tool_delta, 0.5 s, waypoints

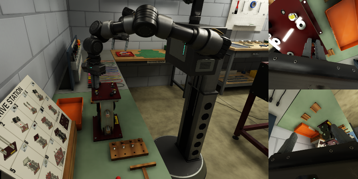R -108 272 1297, -15 88 -45, 95 0 -31, 100. L -191 370 801, 0 100 0, -87 0 49, 12. Camera 1394, 2 43 90, 100 -4 0

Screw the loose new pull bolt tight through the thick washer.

R500500500 L499501499500500539515
